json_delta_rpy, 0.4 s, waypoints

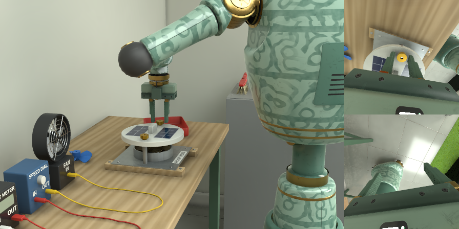R 373 -294 -8, 0 0 -100, 0 -100 0, 110. L 265 405 122, 0 0 -100, -43 -90 0, 34. Base. Camera -1179 735 545, 93 -24 -27, -25 -97 -1

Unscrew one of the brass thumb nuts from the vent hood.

{"right": {"position": {"x": -0.1, "y": 0.0, "z": -0.2}}, "left": {"position": {"x": 0.0, "y": -0.6, "z": -7.2}, "rotation": {"roll": 0.0, "pitch": 0.1, "yaw": -21.9}}, "base": {"forward": -0.1, "left": 0.2, "turn_left": 0.0}}
